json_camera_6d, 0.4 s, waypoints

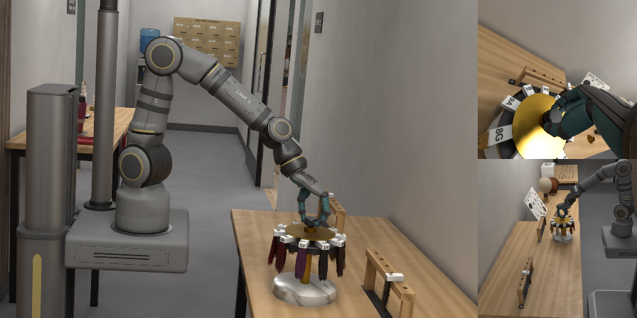R 169 140 1482, -9 97 21, 85 18 -49, 24, tips 12 22 104, 18 57 106, 3 58 105. Base. Camera 594, 8 -98 -19
{"arm": {"position": [0.169, 0.140, 1.482], "rotation": [0.516, -0.134, 0.846, 0.852, 0.180, -0.492], "gripper": 0.024, "thumb": [0.012, 0.022, 0.104], "index": [0.018, 0.057, 0.106], "middle": [0.003, 0.058, 0.105]}, "base": [0.000, 0.000, 0.000]}

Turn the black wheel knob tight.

{"arm": {"position": [0.169, 0.141, 1.479], "rotation": [0.982, 0.040, 0.182, 0.170, 0.206, -0.964], "gripper": 0.009, "thumb": [0.014, 0.036, 0.100], "index": [0.017, 0.044, 0.102], "middle": [0.004, 0.052, 0.103]}, "base": [0.000, 0.000, 0.000]}
